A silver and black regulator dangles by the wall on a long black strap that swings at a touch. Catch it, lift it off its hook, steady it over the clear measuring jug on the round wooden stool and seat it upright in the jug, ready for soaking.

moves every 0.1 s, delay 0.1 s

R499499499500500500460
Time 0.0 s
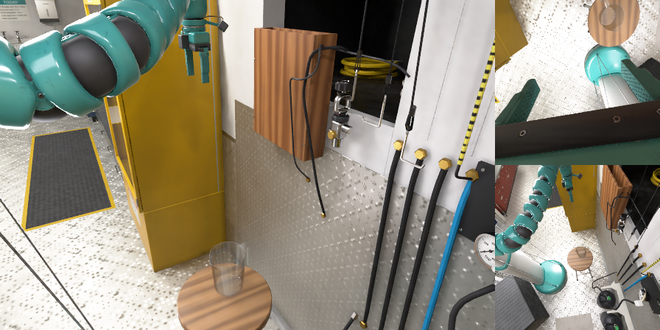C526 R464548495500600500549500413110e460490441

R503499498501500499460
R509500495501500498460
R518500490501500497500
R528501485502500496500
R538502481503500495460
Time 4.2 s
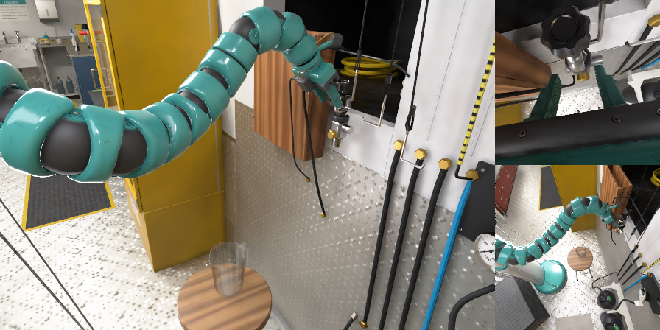C526 R559557462557577531548500412046e483534413

R508507505
R505504503
hold
hold
hold
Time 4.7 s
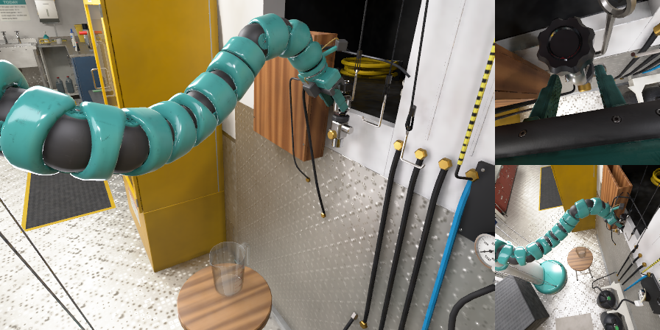C526 R563560464557576531548499412046e487535413

hold
hold
R499499499
hold
hold
hold
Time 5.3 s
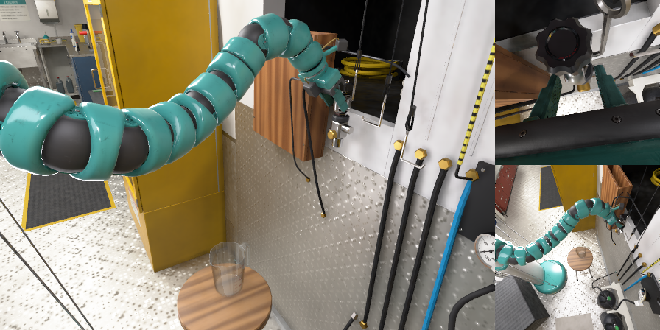C526 R563560464557576531548500412046e487535413

R498499501500500500460
R498499500500500500460
R498499500500500500460
hold
R498499501500500499464
hold
R498498501500499500500
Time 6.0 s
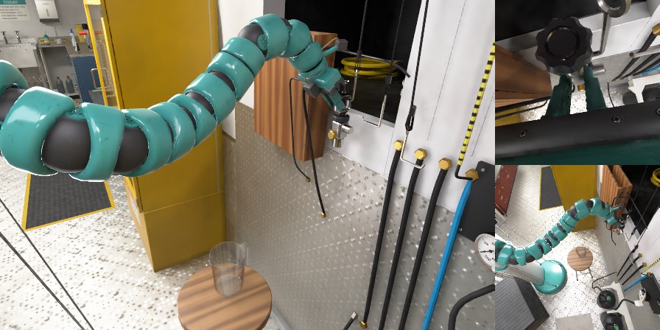C526 R563560464558575531548499412018e487535413

R498496500500498500500
R498493499500496500500
R498490499500495499500
R498487498501495498500
R497487499501495499500
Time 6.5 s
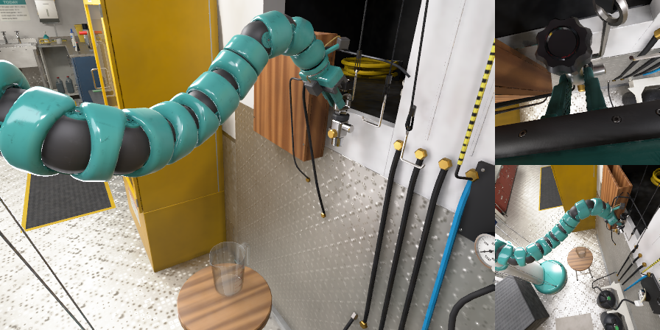C526 R563557463555576535554500416018e488534410

R496487500500495499500
R496490502500495499500
R495493504501495499500
R492495510501494499500
R489496514501493498500
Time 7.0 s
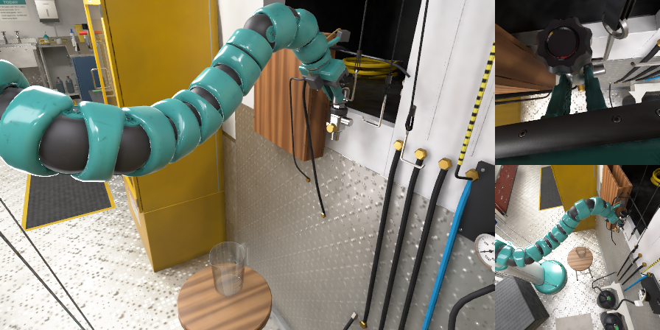C526 R561554464551576540561500421018e490531408

R488497515501494499500
R490497512501495499500
R494496508
R497497502500499499500
R498497500
